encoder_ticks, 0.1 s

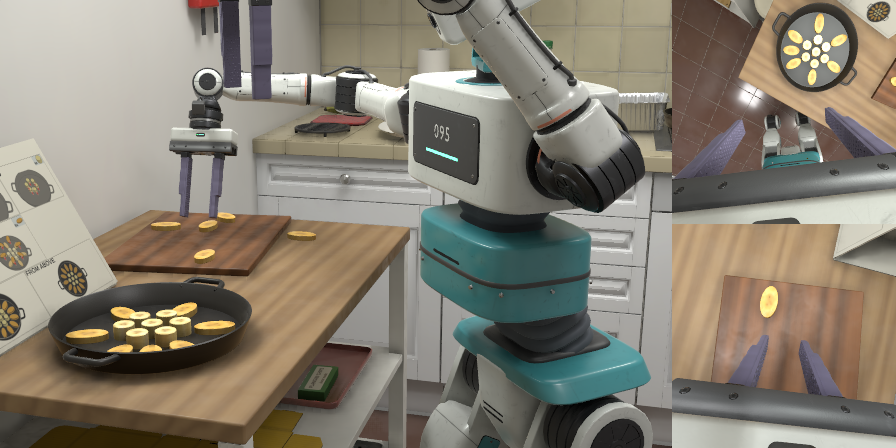R joints 77 93 -73 76 110 -88 -74, 383 -583 88, 20 30 -93, 84 -55 0, 49. L joints 147 -14 -136 38 -14 109 -140, 440 -19 405, 0 0 -100, 0 -100 0, 128. Torso joints 341. Base. Camera 804 1228 556, -36 -90 -26, -93 37 -1
2926,3108,1212,2908,3299,1047,1205,49,3724,1893,505,2478,1884,3287,451,128,341,0,0,2048

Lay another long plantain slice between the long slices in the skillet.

2917,3105,1220,2772,3316,1013,1101,49,3724,1892,505,2477,1884,3288,451,128,341,0,0,2048
